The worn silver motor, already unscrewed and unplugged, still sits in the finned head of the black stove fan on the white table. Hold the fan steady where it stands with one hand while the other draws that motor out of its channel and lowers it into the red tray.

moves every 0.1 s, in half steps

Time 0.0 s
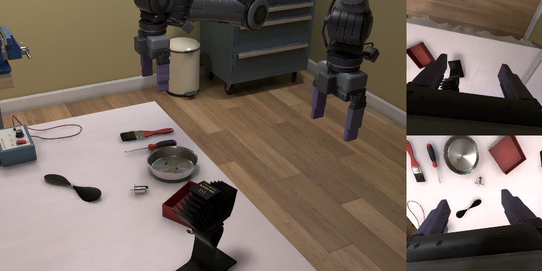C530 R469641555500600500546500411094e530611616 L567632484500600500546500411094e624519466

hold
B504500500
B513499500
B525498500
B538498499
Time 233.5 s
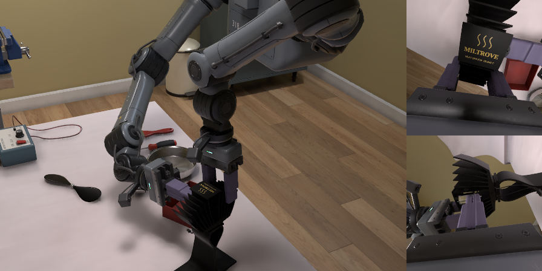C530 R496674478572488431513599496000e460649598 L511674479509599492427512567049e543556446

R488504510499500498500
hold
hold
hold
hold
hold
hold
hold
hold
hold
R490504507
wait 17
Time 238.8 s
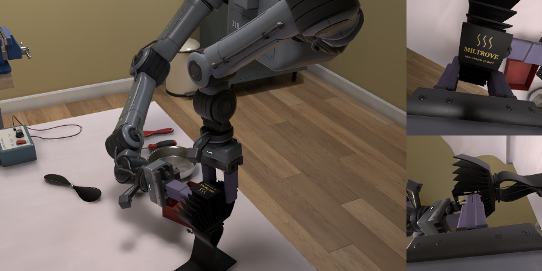C530 R496674478571485431515599494000e461649597 L511674479509599492427512567049e544556446

R490504509499500496500
R490504509496500495500
hold
hold
hold
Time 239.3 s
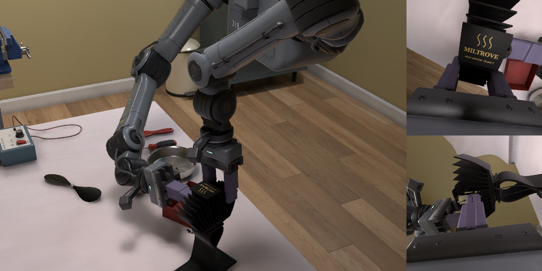C530 R496674478571483432516598492000e462649597 L511674479509599492427512567049e543556446

hold
hold
hold
hold
hold
hold
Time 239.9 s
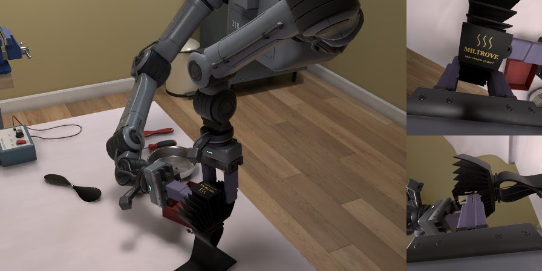C530 R496674478571483432516598492000e462649597 L511674479509599492427512567049e544556446

R491504507499500498500 L506502492498496499500
R493504504499500496500 L505502494498498499500
hold
hold
hold
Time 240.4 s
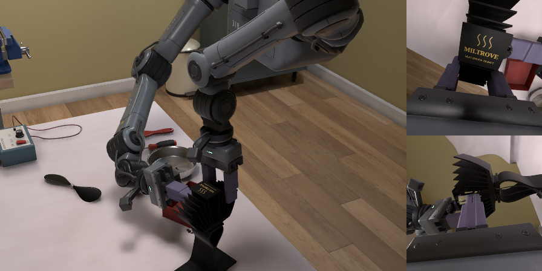C530 R496674478571481432518598491000e462650597 L511674479509599492427513567049e543556446

hold
hold
hold
hold
hold
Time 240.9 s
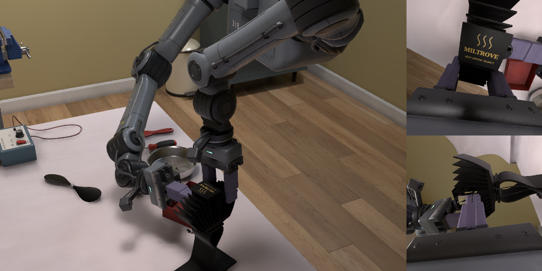C530 R496674478571481432518598491000e462650596 L511674479509599492427512567049e543556446

hold
hold
hold
hold
hold
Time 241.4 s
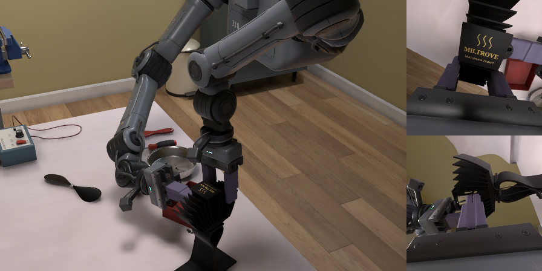C530 R496675478571481432518598491000e462650596 L511674479509599492427512567049e543556446

hold
hold
hold
hold
hold
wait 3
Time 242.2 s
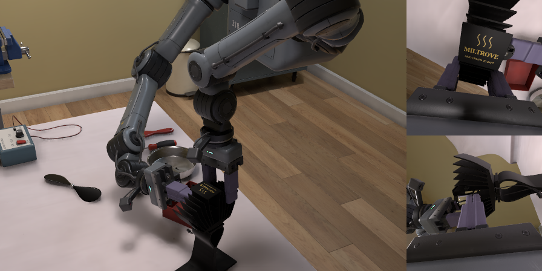C530 R496675478571481432518598491000e462650597 L511674479509599492427513567049e544556446

R495502504
R498502501500500500500
hold
hold
hold
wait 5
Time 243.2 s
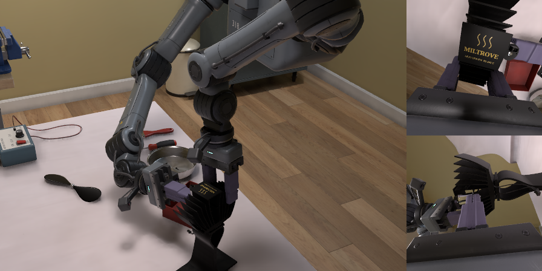C530 R495675479571480432518598491000e462650597 L511674479509599492427513567049e544556446

R488500510 L502502499500500500500
R476500524 L500502500500502500500
R463500538501498504500 L497502503500504500500
R461500547501496510500 L497502503502504501500
R477504544503492526500 L497500503502504501500
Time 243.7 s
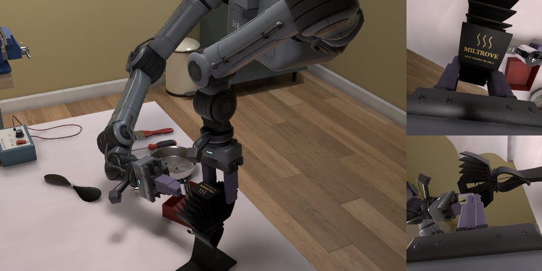C530 R488675486572484433515599492000e456648604 L511674479509599491428513568049e543556446

R498508536506486542500
R506508534506484548500
R506510536506484550500
R508512535506482550500
R507510533506482550500
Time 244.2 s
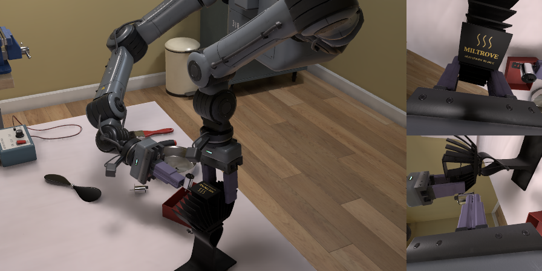C530 R489678496580522444471596496000e442634608 L511674479509599491428513569049e543555446

R508512535506482550500
R508512535506482550500
R507512533506484550500
R507512533507484552500
R507512533507484552500
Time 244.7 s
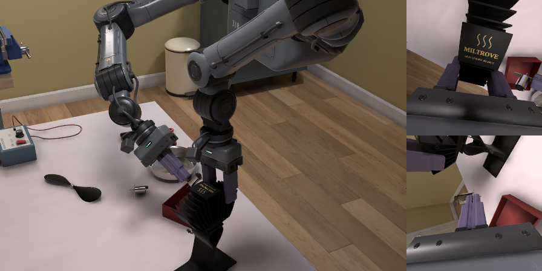C530 R491681506567562459430571493000e435618607 L511674479509599491428513569049e543555446

R507512531506482550500
R505514532506482550500
R505514532506484550500
R505514532508484550500
R504516530508484550500
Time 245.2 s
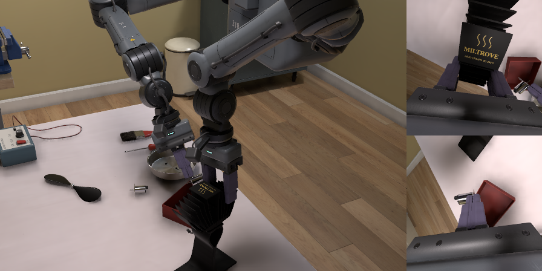C530 R493685515534590472406530483000e434604597 L511674479509599491428513569049e543555446

R503516526506484550500
R503518526506484550500
R501520525506484550500
R500520523506484550500
R499522519506484550500
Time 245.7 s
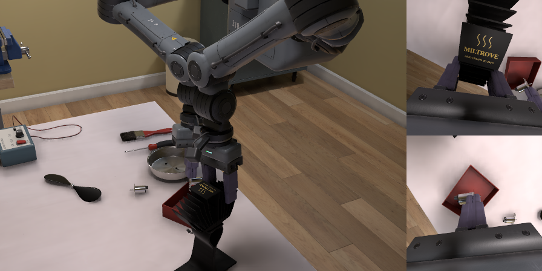C530 R493690521496598478405490470000e445595577 L511674479509599491428513569049e543555446

R498524515506484550500
R496526509505488540500
R497526505504492528500
R499518502502496514500
hold
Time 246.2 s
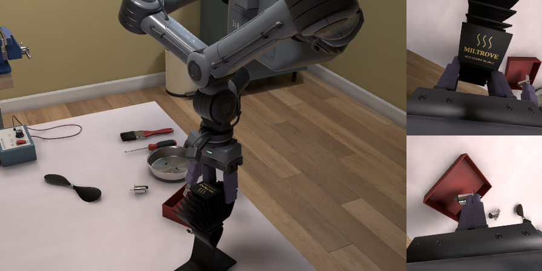C530 R493697524464591480419458458000e461596562 L511674479509599491428513569049e543555446

hold
hold
hold
hold
R498518501
R498536501501500502500
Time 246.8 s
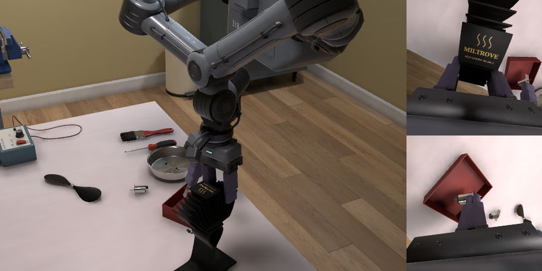C530 R492698524464591480419458458000e461597562 L511674479509599491428513569049e543555446

R501540502
R502538501
R500534500
R500528500
R500520500e499520504
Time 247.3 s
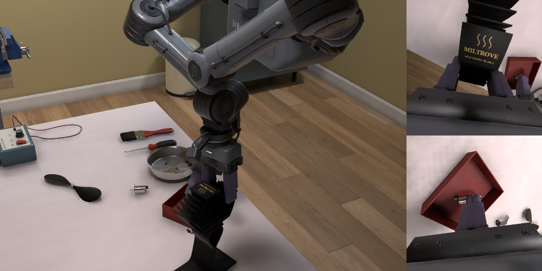C530 R492708524463591480420458458000e463603561 L511674479509599491428513569049e543555446

R500514500499500498520e493522510
R500508500
R500502500500500500500
hold
hold
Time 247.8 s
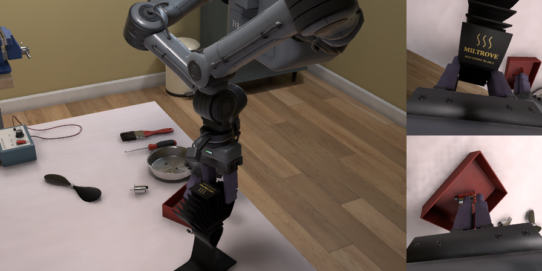C530 R493710524463591480419458458018e463606562 L511674479509599491428513569049e543555446

hold
hold
hold
R498492501 L500500500502500501527
R498482501
R500474500
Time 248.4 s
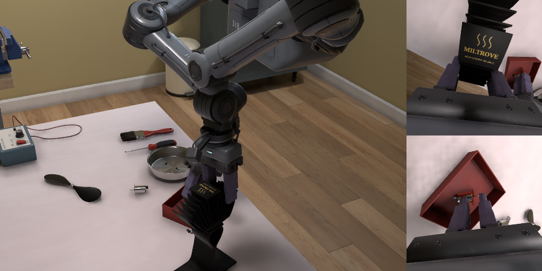C530 R492708524463591480419458458020e462605562 L511674479509599492428512568049e543556446

R502468499
R500462500
R498456501 L498498501
R500452500e498454494 L499486502
R500448500e505438490 L497470503
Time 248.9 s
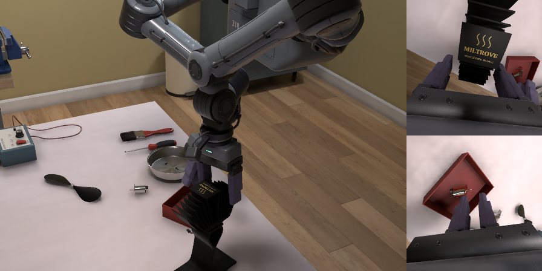C530 R492697524463591480419458458020e461596562 L511673479509599492428512569076e544555446

R500450500e508436491 L496456501
R499456498e510438493 L495446504
R500466500e509452495 L495436506
R500472500e508462498 L493430506
R500484500 L495440506
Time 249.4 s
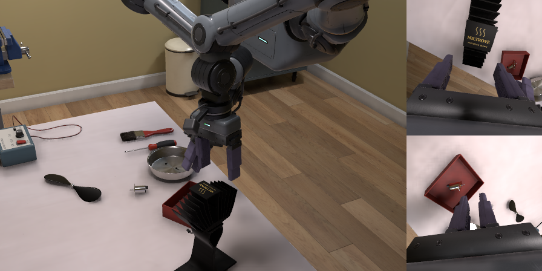C530 R492687524463591480419458458020e463581560 L509658480508599492428511569076e552546448

L497456505
L498476501
L498492501
hold
hold
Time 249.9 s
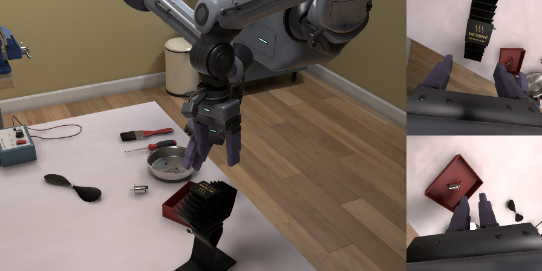C530 R492685524463591480419458458020e463581560 L509650481509599492428512569076e555543450

hold
hold
hold
hold
hold
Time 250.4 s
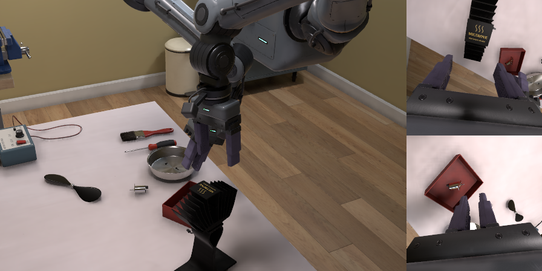C530 R492685524463591480419458458020e463581560 L509650481509599492428512569076e555543450

hold
hold
hold
hold
hold
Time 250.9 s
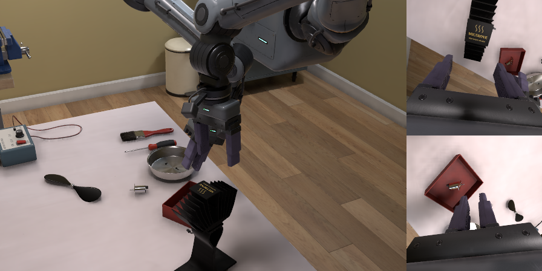C530 R492685524463591480419458458020e463581560 L509650481509599492428512569076e555543450

done
